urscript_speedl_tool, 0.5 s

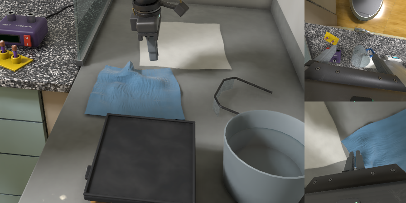R 28 485 867, 16 99 7, -10 8 -99, 7. L -546 285 880, 0 100 0, -99 0 16, 110. Camera 557, 3 59 81, 100 -5 0

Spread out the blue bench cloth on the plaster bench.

speedl(in_tool([0.025, -0.040, 0.089, 0.30, 0.19, 0.06]), a=5) # right
rq_move(255) # right
speedl(in_tool([0.000, 0.000, 0.000, 0.00, 0.00, 0.00]), a=5) # left
rq_move(0) # left
